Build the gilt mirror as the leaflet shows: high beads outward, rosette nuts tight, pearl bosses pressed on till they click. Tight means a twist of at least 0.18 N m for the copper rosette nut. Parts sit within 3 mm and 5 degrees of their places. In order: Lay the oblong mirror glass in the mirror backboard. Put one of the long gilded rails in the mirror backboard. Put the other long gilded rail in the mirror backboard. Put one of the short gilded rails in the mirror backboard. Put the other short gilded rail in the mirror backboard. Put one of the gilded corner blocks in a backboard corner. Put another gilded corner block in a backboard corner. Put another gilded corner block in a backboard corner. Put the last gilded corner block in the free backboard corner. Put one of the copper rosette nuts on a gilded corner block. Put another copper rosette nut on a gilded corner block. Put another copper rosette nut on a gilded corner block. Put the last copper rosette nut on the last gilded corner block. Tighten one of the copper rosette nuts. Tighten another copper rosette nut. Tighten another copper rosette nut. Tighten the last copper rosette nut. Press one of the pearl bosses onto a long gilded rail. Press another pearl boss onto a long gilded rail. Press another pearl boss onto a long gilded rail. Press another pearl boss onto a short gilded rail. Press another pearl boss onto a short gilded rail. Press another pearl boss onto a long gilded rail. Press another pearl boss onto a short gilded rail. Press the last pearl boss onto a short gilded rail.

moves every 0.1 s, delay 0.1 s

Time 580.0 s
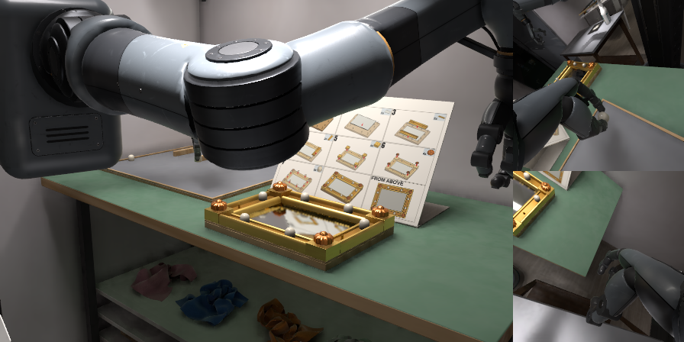C514 R573538399467591475572542555028t517516608i527577609m506544574r487540566e498510355 L464570578499600500470499595005t517468623i525439624m506455563r487458557e378522572

L529500454499521500500
L528500453500522499500
L526499453500521499500
L524499452500521500500
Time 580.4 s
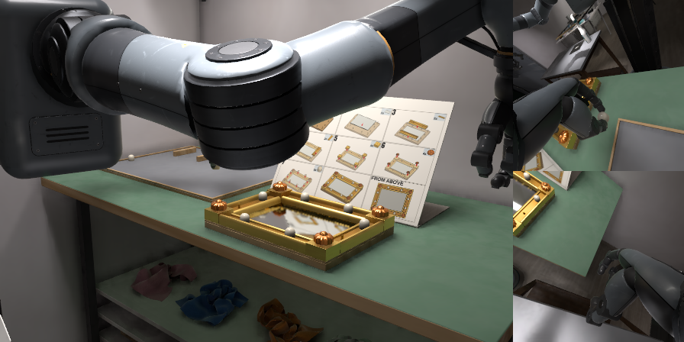C514 R573538399467591475572542555028t517516608i527577609m506544574r487540566e498510355 L477570557499600500502500600005t517468623i525439624m506455563r487458557e395529572

L522499450500522500500e542499493
L521500449500522500500e542493493
L518504452500521500500e540492491
L515511457499519499500e536494489
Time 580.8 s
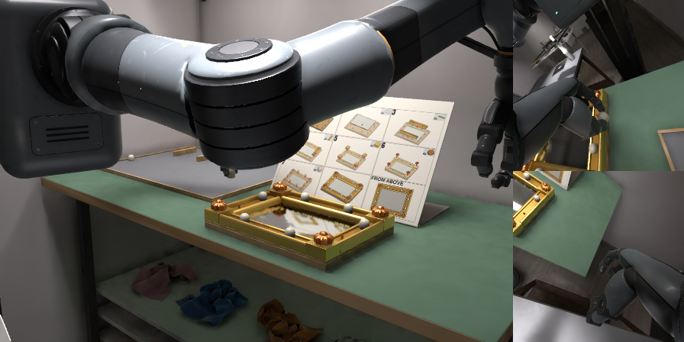C514 R573538399467591475572542555028t517516608i527577609m506544574r487540566e498510355 L487570535498600501535500594005t517468623i525439624m506455563r487458557e414529568

L510517469499514499500
L503523486
L500520497
L499510501
